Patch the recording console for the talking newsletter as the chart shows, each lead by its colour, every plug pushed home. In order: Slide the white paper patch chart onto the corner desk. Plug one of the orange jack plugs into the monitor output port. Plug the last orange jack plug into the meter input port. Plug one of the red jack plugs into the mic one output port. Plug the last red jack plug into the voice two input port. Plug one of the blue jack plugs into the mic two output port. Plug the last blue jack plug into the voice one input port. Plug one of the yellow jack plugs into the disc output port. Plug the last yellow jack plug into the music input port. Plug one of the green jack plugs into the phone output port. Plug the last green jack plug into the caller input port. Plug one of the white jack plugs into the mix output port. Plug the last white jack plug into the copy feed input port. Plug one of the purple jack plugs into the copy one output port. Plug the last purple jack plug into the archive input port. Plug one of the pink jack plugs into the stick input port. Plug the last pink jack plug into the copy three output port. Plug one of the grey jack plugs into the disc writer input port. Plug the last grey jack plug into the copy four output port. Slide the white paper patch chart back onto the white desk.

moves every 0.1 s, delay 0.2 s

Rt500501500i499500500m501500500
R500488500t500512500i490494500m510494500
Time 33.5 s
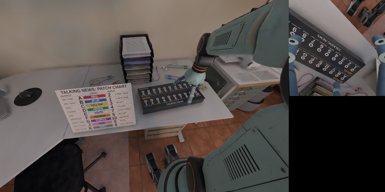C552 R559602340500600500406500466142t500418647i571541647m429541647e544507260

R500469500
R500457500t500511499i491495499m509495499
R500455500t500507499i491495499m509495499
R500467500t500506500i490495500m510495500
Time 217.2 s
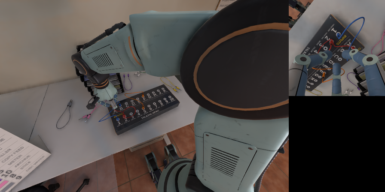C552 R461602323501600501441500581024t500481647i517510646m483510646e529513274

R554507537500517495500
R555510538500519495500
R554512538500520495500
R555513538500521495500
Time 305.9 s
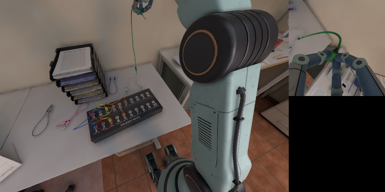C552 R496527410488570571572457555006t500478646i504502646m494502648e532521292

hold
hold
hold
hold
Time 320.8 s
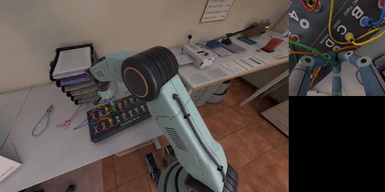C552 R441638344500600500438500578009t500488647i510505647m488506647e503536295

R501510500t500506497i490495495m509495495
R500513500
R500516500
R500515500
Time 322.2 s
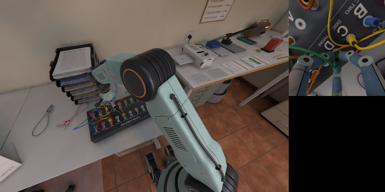C552 R442642344500600500438500578017t500483646i514508646m486508646e502537296

R501444500
R506441503501498500500
R514444508503495499500
R531460516506492498500
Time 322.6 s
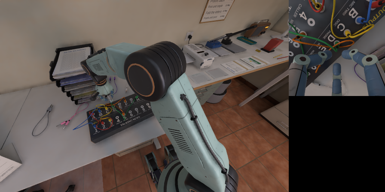C552 R442620345500600501438499578024t500480646i517510647m483510646e508529291

R546478524507490498500
R554491528507488498500
R556500528508487497500
R553511527508488496500
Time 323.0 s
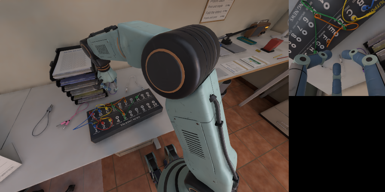C552 R458605353501600510428494569024t500480646i517510647m483510646e519521287

R548522525508488496500
R533538518507489496500
R518550509505491496500
R506548503503495497500
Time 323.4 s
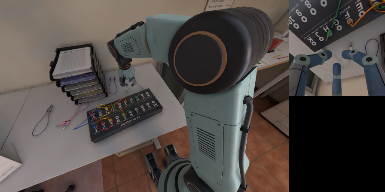C552 R480612365503598522416490553024t500480646i517510647m483510646e526519286

R501537501
R500521499
R500508499
hold
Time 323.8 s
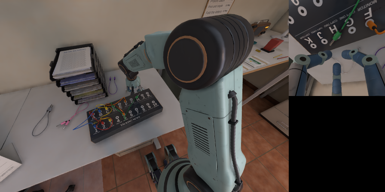C552 R483630366504597525412492547024t500480646i517510647m483510646e523522291

hold
hold
Rt500490500i491495500m509495500
hold
Rt500491500i491495500m509495500
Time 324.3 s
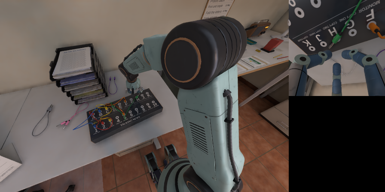C552 R483631366504597525412491547023t500479646i516509647m484509646e523522291

hold
hold
hold
hold
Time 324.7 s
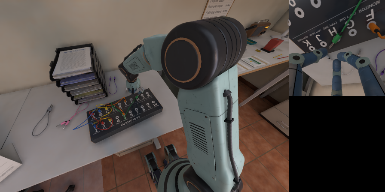C552 R483631366504597525412491547016t500470646i508504647m492504647e523522291

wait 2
R497515497500501500500
R494531494500503500500
R495538497500504500500
R497534501500503500500
R499521501
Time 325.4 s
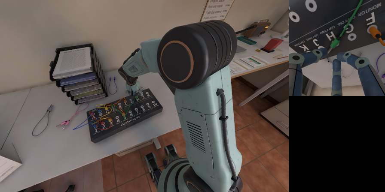C552 R481640365505597525414492550016t500470646i508504647m492504647e520526295

hold
hold
Rt500499501
R500503500t500503501i496498500m504498500
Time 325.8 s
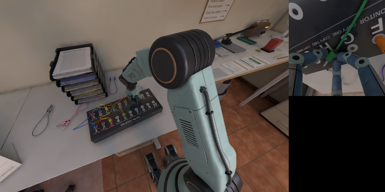C552 R481646365506597525415492551015t500471646i507504647m492504647e518529297

R500505500
R500506500t500504501
R499507501t500504500
Rt500505500
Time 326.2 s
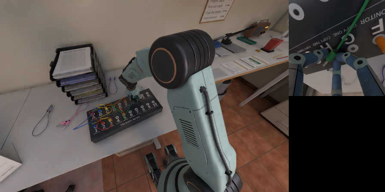C552 R481646365506597525415492551012t500472646i506503648m493503648e518529298

hold
Rt500505500
Rt500505500
hold
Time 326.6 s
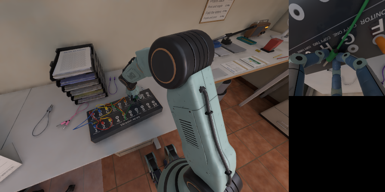C552 R481646365506597525415493551011t500474647i505503648m493503648e518529298

Rt500505500
R499504501t500503499i495497497m506497497
R499492501t500509496i487492491m515493491
R499475501t500515493i479488485m522488485
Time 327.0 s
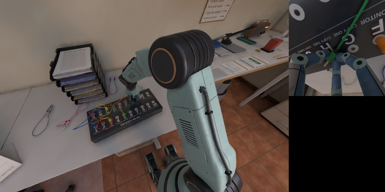C552 R481646365506597525415493552010t500476647i506503648m493503648e518529298

R500455500m521489485
R500443499499501501500t500511496i482491489m517492489
R499438500496502501500i482491488m518491488
R498436500492503501500t500513495i480490486m520490486
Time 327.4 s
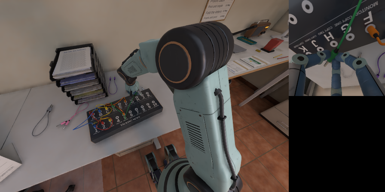C552 R481629365505597525415491552006t500478646i505502647m494501647e523522291

R495438495484506502500t500515493i478488483m522489484
R490440488478509505500t500516492i477488482m523489483
R482450476475509511500i476488482
R475463466475509515500t500516493
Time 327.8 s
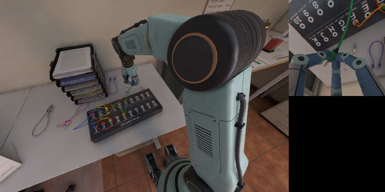C552 R478602362502600504420499560006t500478646i505502647m495501647e525520289

R472476460475509518500
R471491458475509520500
R471502458476509522500
R472511459477510523500
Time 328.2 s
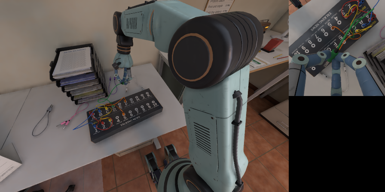C552 R466591344475592470429504570006t500479646i505502647m495501647e527520290

R474524462478513523500
R477538467481514523500
R485552476486516524500
R493562487491516523500
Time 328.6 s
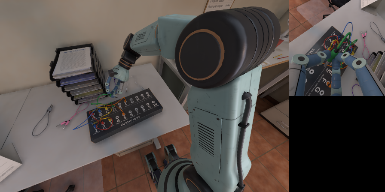C552 R453600327441566453440504580006t500479646i505502647m495501647e529519289

R499563496496512515500
R501562499498507508500
R501552500
R501540500
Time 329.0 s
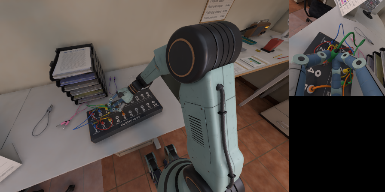C552 R451626324420545460454499589006t500479646i505502647m495501647e526529301

R501522500i477488483
Rt500511496i482491489m517492489
Rt500506498i488494493m512495493
Rt500504499i491496495m509497496
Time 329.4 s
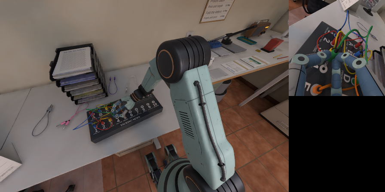C552 R451636324420545460455499589006t500479646i505502647m495501647e523535307

Ri490495494m509496495
R500501500t500505498
R500504502499501500500m510496495
R501506504498501499500
